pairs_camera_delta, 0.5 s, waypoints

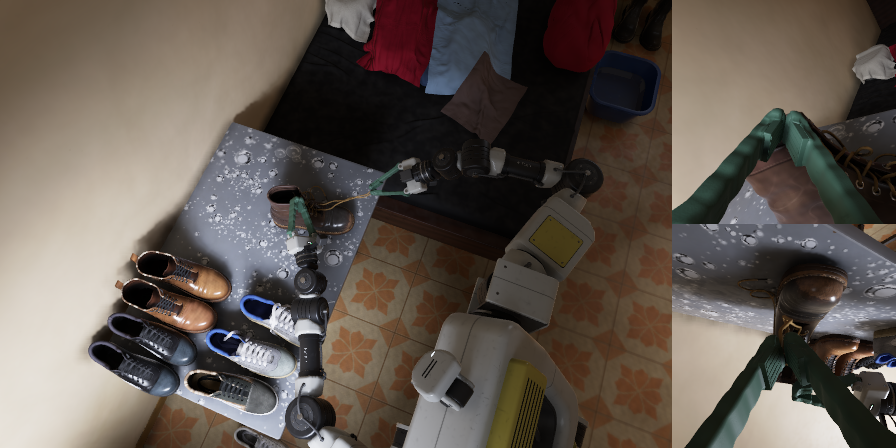R 120 -107 1546, -80 25 54, 21 97 -13, 1. L -117 -66 1487, -18 -92 33, 71 11 69, 0. Camera 1540, -4 -38 -93

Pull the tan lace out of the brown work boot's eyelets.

R: position x=-26 y=+60 z=+45 rotation rx=-6.3 ry=+1.8 rz=+5.0 grip=-1 | L: position x=+1 y=+1 z=+6 rotation rx=-1.3 ry=+0.4 rz=+0.1 grip=+1
